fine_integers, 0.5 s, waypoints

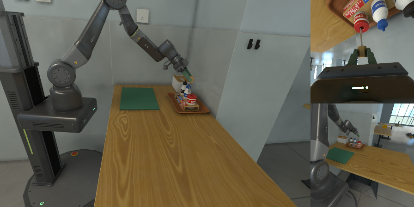R 725 154 195, 67 -24 -70, 37 93 3, 27. Base. Camera 522 -778 469, 1 90 -44, 100 2 6
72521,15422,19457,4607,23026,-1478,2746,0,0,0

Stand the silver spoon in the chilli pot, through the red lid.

74373,15501,18404,3797,22434,-1778,44,-6,-4,0
